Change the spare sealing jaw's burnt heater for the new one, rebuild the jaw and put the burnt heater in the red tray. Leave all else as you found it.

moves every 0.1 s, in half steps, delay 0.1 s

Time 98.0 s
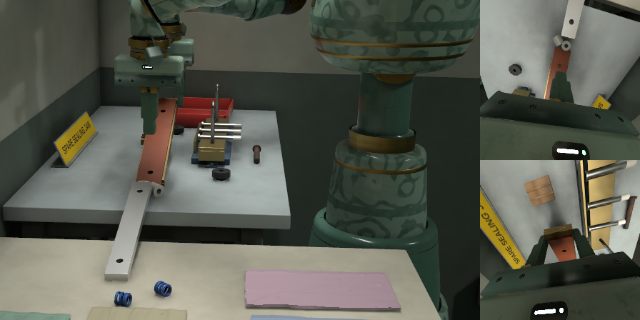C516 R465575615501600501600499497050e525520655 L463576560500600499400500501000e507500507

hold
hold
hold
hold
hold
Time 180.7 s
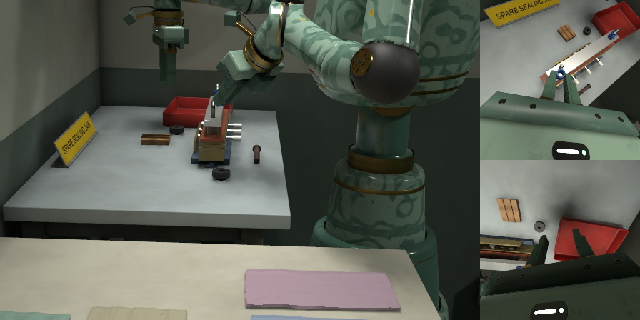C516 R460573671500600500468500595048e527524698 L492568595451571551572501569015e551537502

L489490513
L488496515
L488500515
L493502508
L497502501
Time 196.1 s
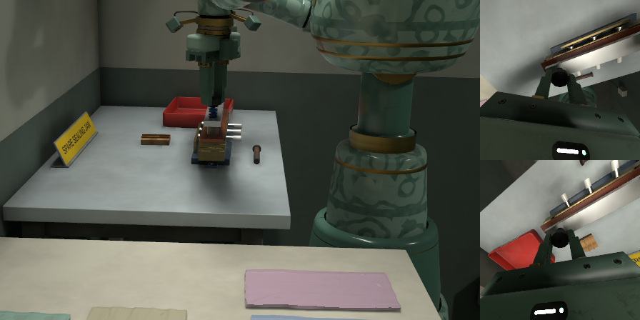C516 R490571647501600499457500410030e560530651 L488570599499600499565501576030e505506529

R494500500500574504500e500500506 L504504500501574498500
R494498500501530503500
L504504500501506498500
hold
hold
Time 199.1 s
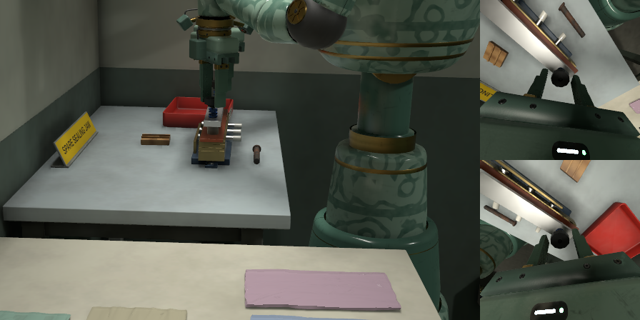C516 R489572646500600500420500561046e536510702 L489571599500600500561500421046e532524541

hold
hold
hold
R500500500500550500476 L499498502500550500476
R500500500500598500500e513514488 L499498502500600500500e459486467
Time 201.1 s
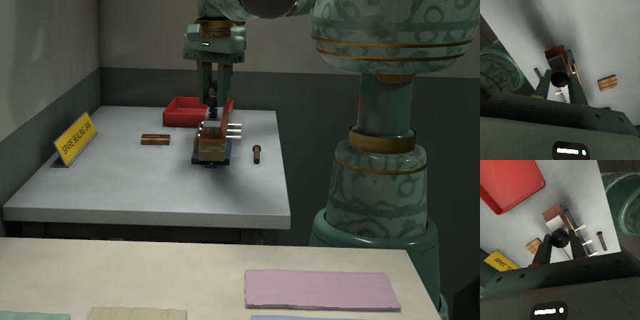C516 R490572646501600500590499456033e549523687 L488571599500600500425500566032e511511530

R498498499500622504500 L504500501502622501500
R498498499501622503500e530522439 L504500501502622501500
R496498499501622503500 L504500501502622501500
R496496499501622503500 L504500501502622501500e494492498
R496496499501620503500 L504500500502622501500
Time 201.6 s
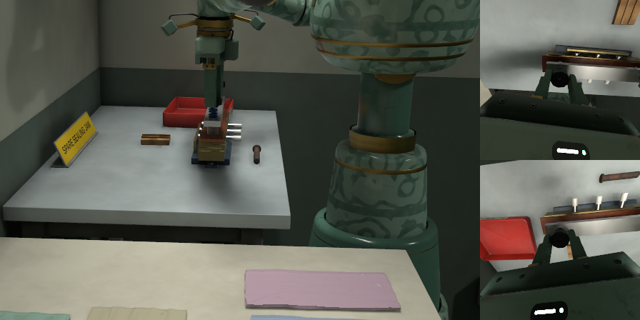C516 R490572647501600499499499400033e556529673 L488571599500600499527501596032e506507530

R496496499501620503500 L504500500502622501500
R496496499499614502500 L504500500500614500500
R496496499499574502500 L504500500500572500500
L504500500500528500500
hold
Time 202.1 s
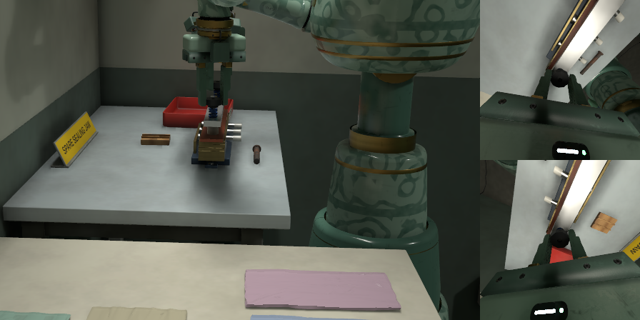C516 R490572647501600500417501444033e560530653 L488571599499600500595500532032e504504529

hold
R495496496501450503513 L504500500501448498514
R495496496501400503500e486500576 L504500500501400498500
R498498499500378500500 L501500498498378499500
R502500501501376498500 L500500500498378499500e516518504
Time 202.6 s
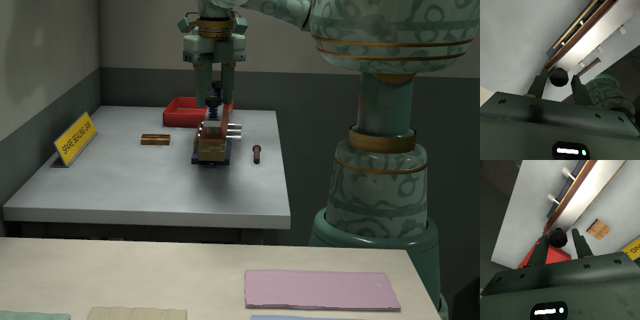C516 R489572646500600500439500421046e559530660 L489571599500600501579499561046e505505529

R502500501501376498500 L499500502500378500500
R503500499501378498500 L500500500500378500500
R503500499500378500500 L500498500500378500500
R502502501500380500500 L500498500500378500500
R502500501501380498500 L502500501500380500500
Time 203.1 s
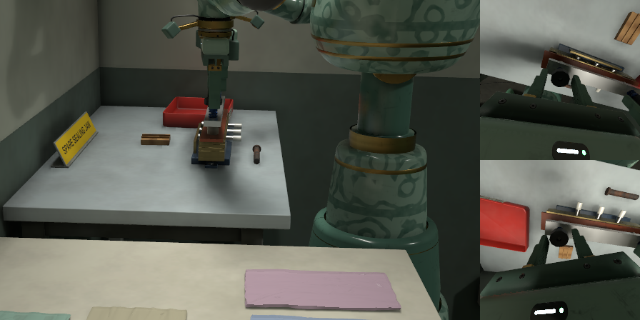C516 R489572646499600500546501411046e553526680 L489571599500600500479500598046e509509529

R500500500501378498500e474478539 L502500501500378500500e521518508
R500500500501378498500 L500500500500378500500
R502500501501380498500 L500500500501378498500
R502498501501378498500e480480529 L500500500501378498500
R500498500500378500500 L500498500500378500500
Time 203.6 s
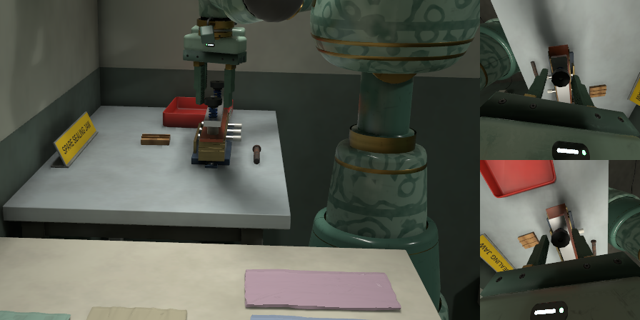C516 R489572646500600500600500502046e546520692 L489571599500600500403500524046e514513531

R500500500500378500500 L501498498500380500500
R502500501501380498500e481482521 L500500500501380498500
R500498500501380498500 L500500500501378498500
R500498500500378500500 L500500500498378499500
R502500501500378500500e486486514 L500498500498378499500
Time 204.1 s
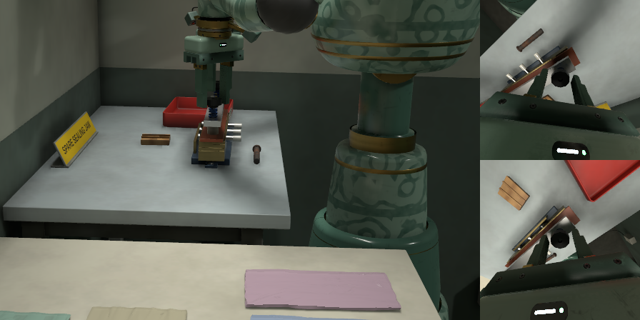C516 R489572646500600500542500591046e541515698 L489571599500600501436500423046e519518533

R502500501501378498500 L502498501500378500500
R501500498501378498500 L501500498500378500500
R500498500500378500500e488484510 L500500500500378500500
R500498500500380500500 L500500500500378500500e545520532
R502500501500388500500 L500498500500388500500
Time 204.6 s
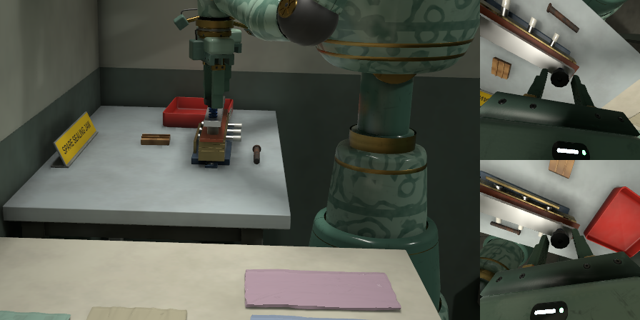C516 R489572646500600500436500577046e537511701 L489571599500600500542500409046e528523538

R502500501500428500500 L500500500500430500500
R500498500500472500500 L500500500499474502500
hold
L501498498500500500500
R500500500
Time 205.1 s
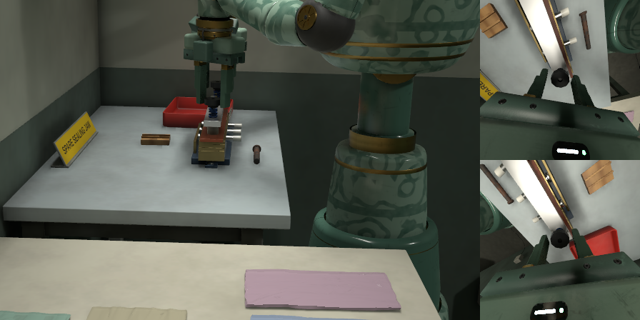C516 R489572646499600500405499532046e535509703 L489571599500600500583500444046e534525543

hold
R500500500500508500476 L502500501500508500476
R501500498500550500500 L502500501500550500500
R500498500500596500500 L500500500500596500500
R500498500500618500500e516516487 L500500500499618502500
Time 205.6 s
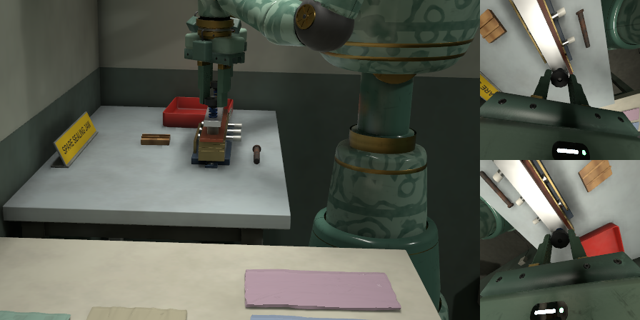C516 R489572646500600500411500546032e535509702 L489571599500600500574500432032e533525542

R498498499499622502500 L500500500501622503500
R498498499499622502500 L500500500502622501500
R498498499497622501500 L500500500500622500500
R498498499499622502500e518518486 L502500501500622500500
R498498499499622502500 L502500501500622500500
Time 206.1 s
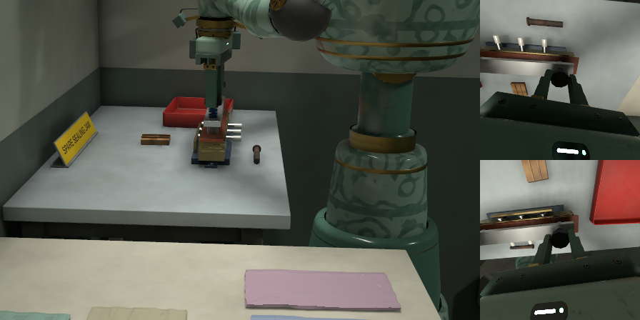C516 R489572646500600500501500600032e539513699 L489571599500600500472500404032e523520535

R498498499499620502500 L502500501500622500500
R498498499499620502500e520520480 L502500501500622500500
R498498499499622502500 L502500501501620503500
R498498499499622504500 L502500501501622503500
R498498499499622504500e523522473 L502500501499622502500
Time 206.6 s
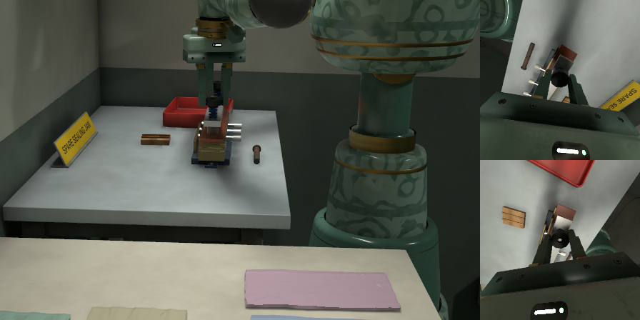C516 R490572646501600500590499543032e544518694 L489571599500600500402500482032e515515531

R498498499499622502500 L504500501499622502500
R498498499499622504500 L504500501499622502500
R498498499499622504500e526522461 L504500501499622502500
R496498499499622504500 L504500501501622503500
R496496499499622504500 L504500501502622501500
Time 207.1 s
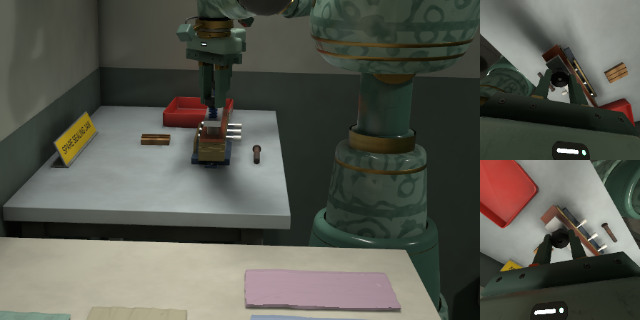C516 R490572647501600500578499437032e550524686 L488571599500600500441500581032e510510530

R496496499501622503500 L504500501502622501500
R496496499501622503500e528520432 L504500501502622501500
R496496499500622504500 L504500501502622501500
R496496499499622504500 L504500500502622501500e494494498
R496496499499622502500 L504500500500622500500
